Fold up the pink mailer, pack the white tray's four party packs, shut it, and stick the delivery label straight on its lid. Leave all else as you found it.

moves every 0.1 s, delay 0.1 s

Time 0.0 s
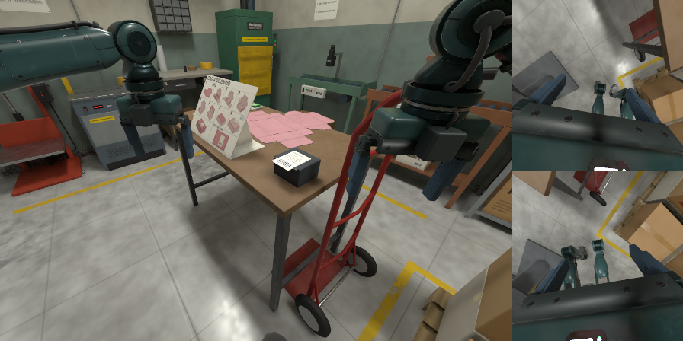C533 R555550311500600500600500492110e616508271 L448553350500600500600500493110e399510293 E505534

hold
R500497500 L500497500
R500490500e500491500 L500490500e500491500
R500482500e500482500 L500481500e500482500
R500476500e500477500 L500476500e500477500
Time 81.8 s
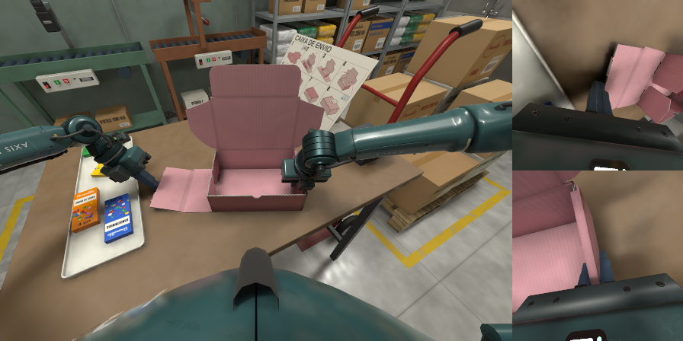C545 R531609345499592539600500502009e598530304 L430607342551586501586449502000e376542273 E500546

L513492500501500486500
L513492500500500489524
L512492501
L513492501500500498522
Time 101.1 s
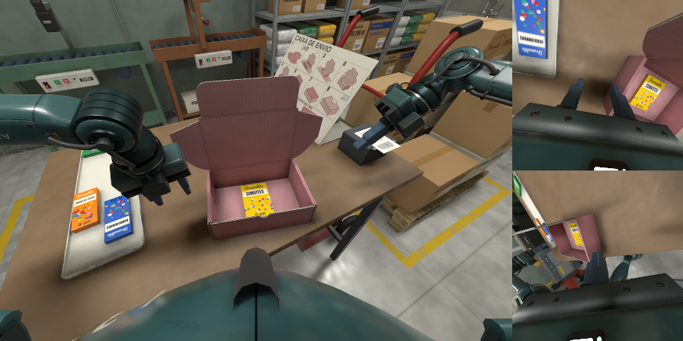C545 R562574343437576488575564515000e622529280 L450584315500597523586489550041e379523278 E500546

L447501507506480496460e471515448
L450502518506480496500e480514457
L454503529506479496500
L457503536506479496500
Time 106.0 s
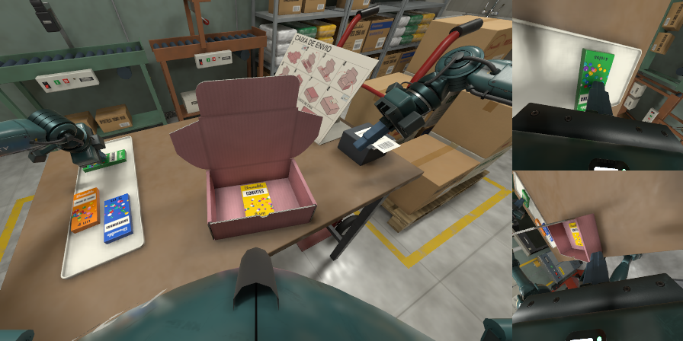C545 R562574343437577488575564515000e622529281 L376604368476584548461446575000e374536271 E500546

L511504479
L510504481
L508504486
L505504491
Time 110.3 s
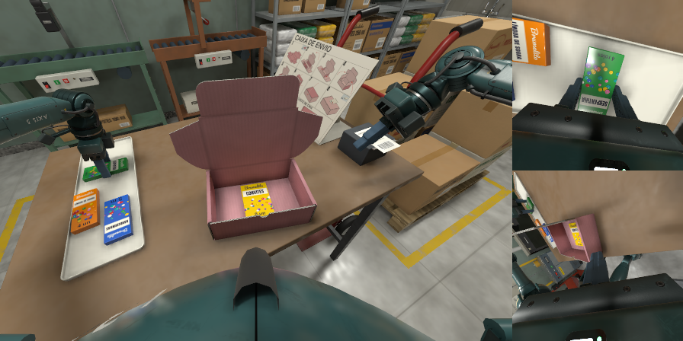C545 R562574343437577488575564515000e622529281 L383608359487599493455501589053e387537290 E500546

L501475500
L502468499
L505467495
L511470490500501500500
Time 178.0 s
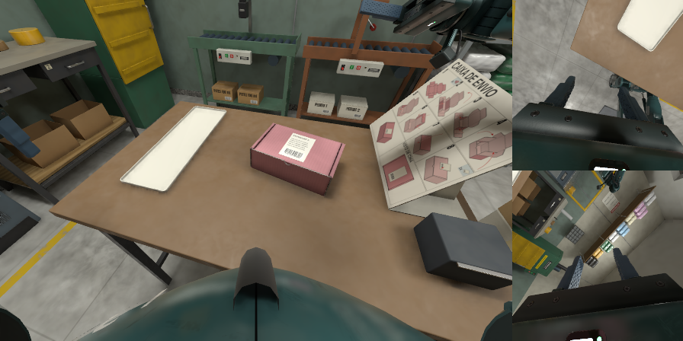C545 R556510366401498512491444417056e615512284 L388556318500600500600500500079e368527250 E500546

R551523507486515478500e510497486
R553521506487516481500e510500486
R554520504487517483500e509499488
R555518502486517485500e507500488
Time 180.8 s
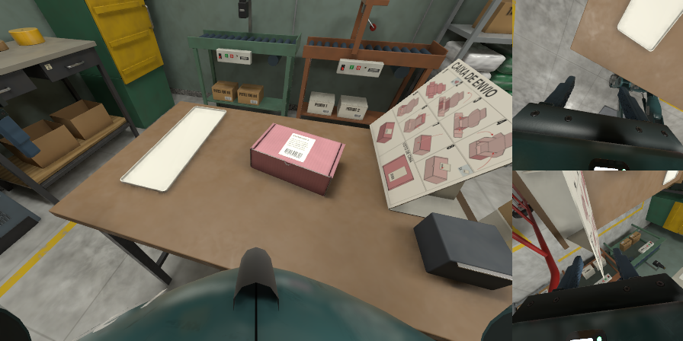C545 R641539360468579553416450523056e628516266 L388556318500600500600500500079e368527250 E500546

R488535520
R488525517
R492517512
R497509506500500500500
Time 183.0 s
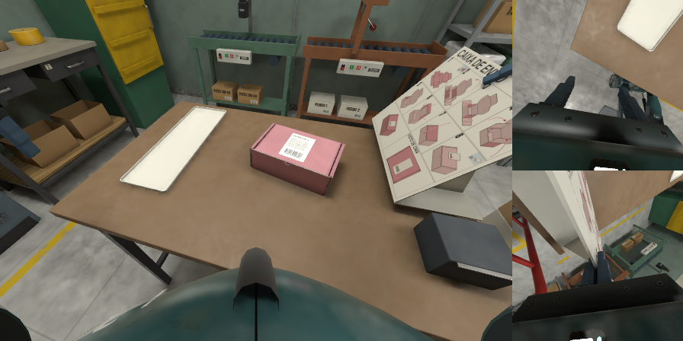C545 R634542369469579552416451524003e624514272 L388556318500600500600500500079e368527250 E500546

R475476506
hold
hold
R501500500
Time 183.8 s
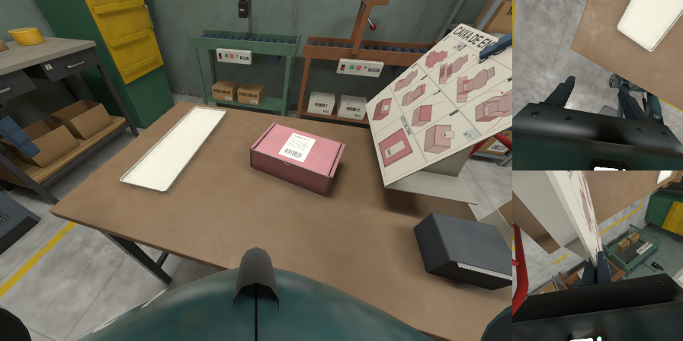C545 R621531371467579552416450522003e622508272 L388556318500600500600500500079e368527250 E500546

R450481490500484501500
R450488487500481501500
R449494484500480500500
R449497481500480500500e499496498
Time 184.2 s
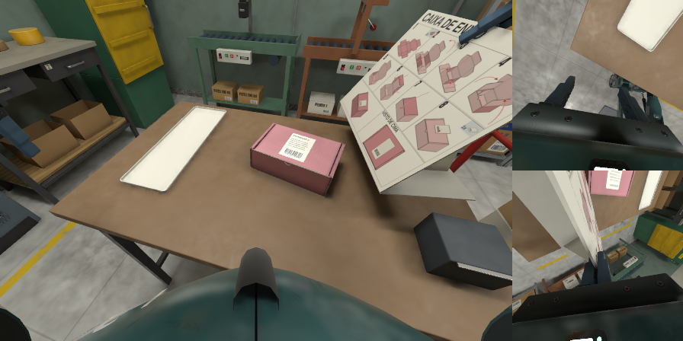C545 R600525366456579543413450503003e621506272 L388556318500600500600500500079e368527250 E500546

R450499480500480501500
R450499480500481501500
R450500480500481501500
R450499480500480500500
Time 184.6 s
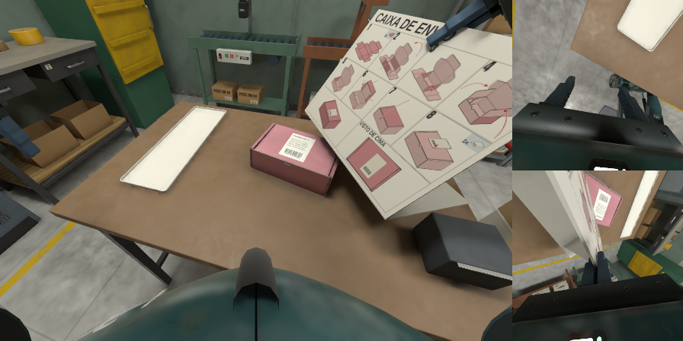C545 R578524358446579529416450478003e620506273 L388556318500600500600500500079e368527250 E500546

R451499480500480500500
R450500479500481500500e490493510
R451500479500481501500e488491512
R451499479500481501500
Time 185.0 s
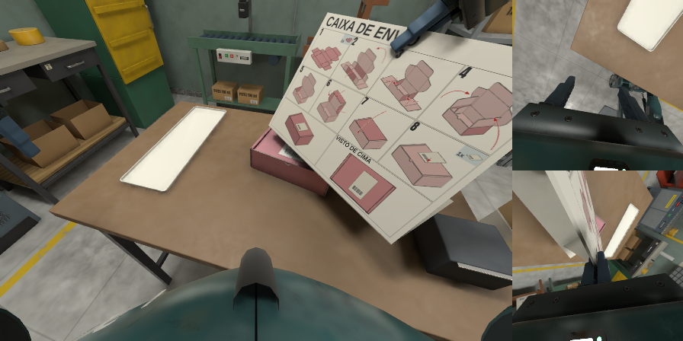C545 R557524349440579513426451455003e616503277 L388556318500600500600500500079e368527250 E500546

R452500480499481500500
R452500480499481500500
R452500480500481500500
R452499479500481501500e476492520
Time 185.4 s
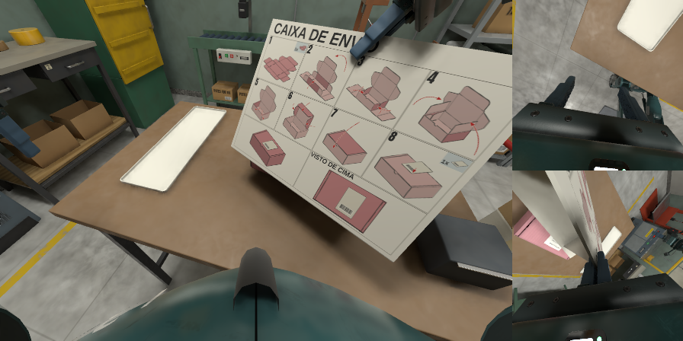C545 R537524341438579495442450436003e609501284 L388556318500600500600500500079e368527250 E500546

R452499479500480500500e473491519
R452499480499481500500e470492521
R452500480499481500500e468494521
R454503480500483501500e468496519
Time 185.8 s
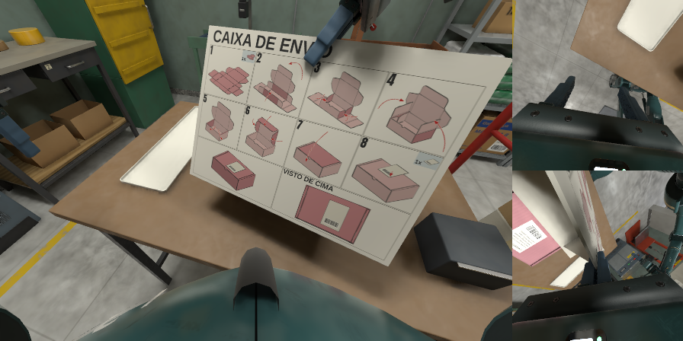C545 R517524332442579478462450422003e596498293 L388556318500600500600500500079e368527250 E500546

R456508481500486500500
R466522486500492500500
R478537492499497500500
R492547497
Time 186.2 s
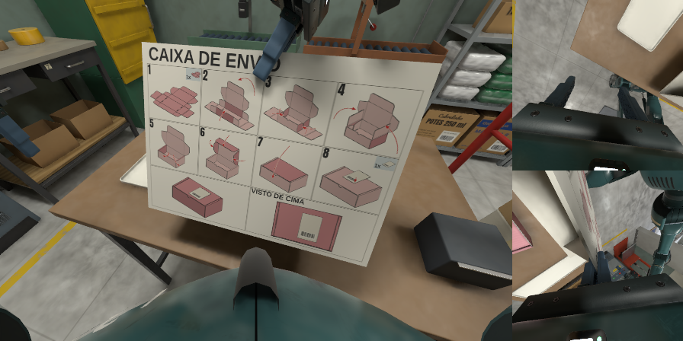C545 R500530325447579469476451416003e588499299 L388556318500600500600500500079e368527251 E500546

R499548500499500500500e505516507
R501540500
R501530500
R501519500
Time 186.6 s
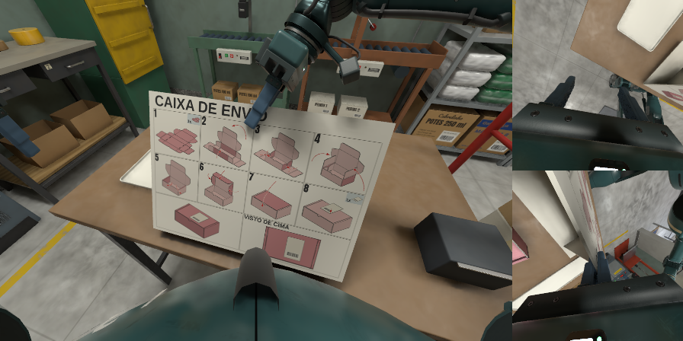C545 R499549325447578469477451416003e590505301 L388556318500600500600500500079e368527250 E500546

R501512500499500499540
R500506500499500500540
R500503500500500499536
hold
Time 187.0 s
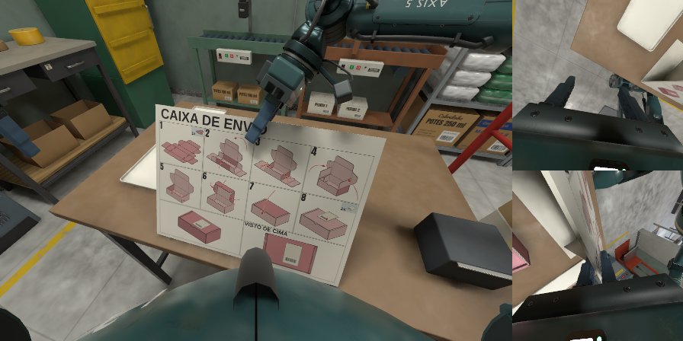C545 R499553325447578468477450417017e590507302 L388556318500600500600500500079e368527250 E500546

hold
hold
hold
hold
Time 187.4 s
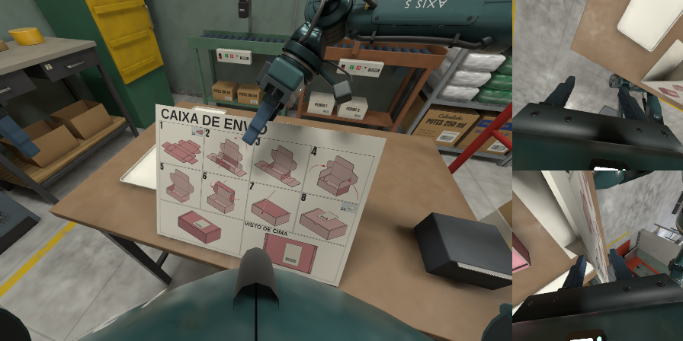C545 R499554325447579468476450416044e590507302 L388556318500600500600500500079e368527250 E500546

R507488504500500500512
R516476509500500500536
R522468512
R525468511
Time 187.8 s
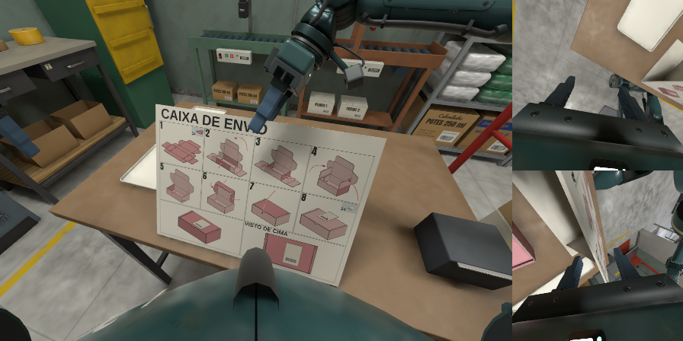C545 R503547327447579468476451416062e591506300 L388556318500600500600500500079e368527250 E500546

R531470506
R536475500e519493484
R539479495e522495482
R540481493e523498481
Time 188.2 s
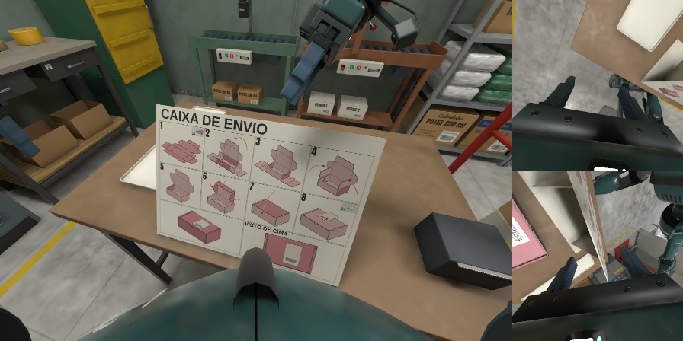C545 R519534329447579469476450417080e599503294 L388556318500600500600500500079e368527250 E500546

R541482492e523500481
R540483491
R532486492
R523490495
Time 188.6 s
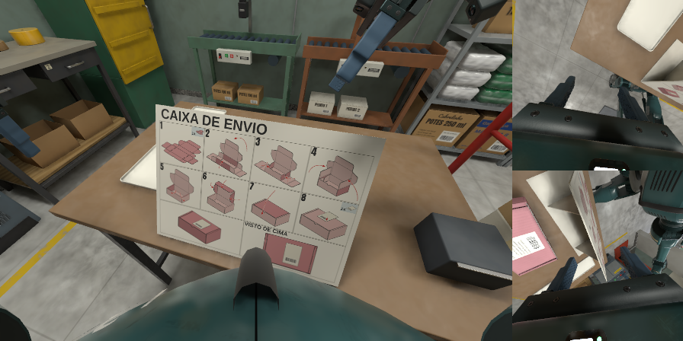C545 R535527325447579469476450416080e608503286 L388556318500600500600500500079e368527250 E500546

R512495498
hold
hold
hold
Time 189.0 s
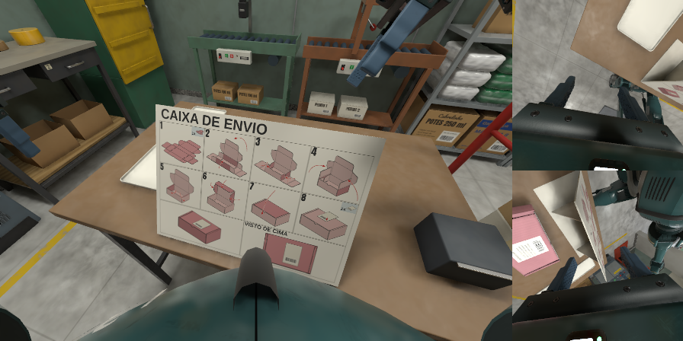C545 R538526325447579468476450417080e610503285 L388556318500600500600500500079e368527250 E500546

hold
hold
hold
hold
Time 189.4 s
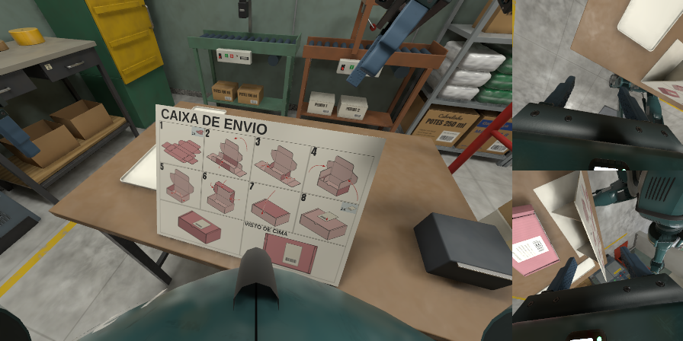C545 R538526325447579468476450417080e610503285 L388556318500600500600500500079e368527250 E500546

hold
hold
hold
hold
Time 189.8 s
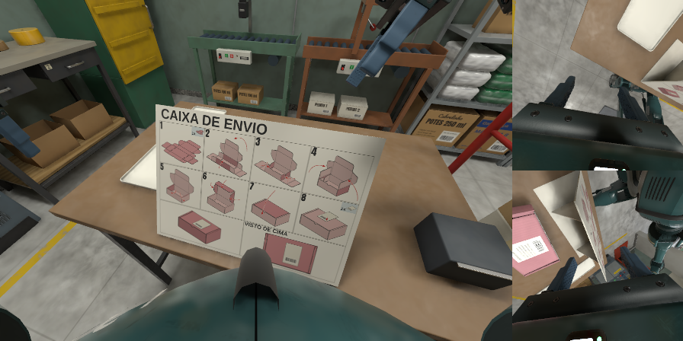C545 R538526325447579468476450417080e610503285 L388556318500600500600500500079e368527250 E500546

done
